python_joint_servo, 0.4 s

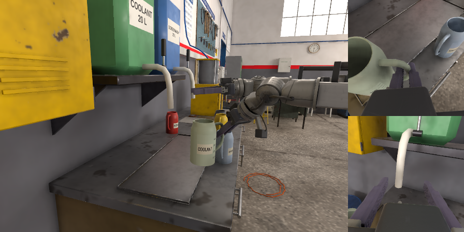R joints 8 31 72 80 -29 -81, 770 -159 329, 93 35 -9, 35 -94 0, 67. L joints -19 52 56 21 -47 -30, 663 -111 188, 56 -48 -68, -65 -76 0, 9. Torso joints 745. Camera 591 596 394, 32 -92 -20, -94 -33 1
right.servo_j([0.144, 0.031, 0.072, 1.389, -0.510, -1.409])
right.gripper.move(0.067)
left.servo_j([-0.335, 0.052, 0.056, 0.374, -0.819, -0.516])
left.gripper.move(0.009)
torso.move(0.745)

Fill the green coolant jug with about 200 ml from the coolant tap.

right.servo_j([0.142, 0.063, 0.103, 1.963, -0.595, -1.905])
right.gripper.move(0.043)
left.servo_j([-0.340, 0.083, 0.087, 0.360, -0.810, -0.501])
left.gripper.move(0.000)
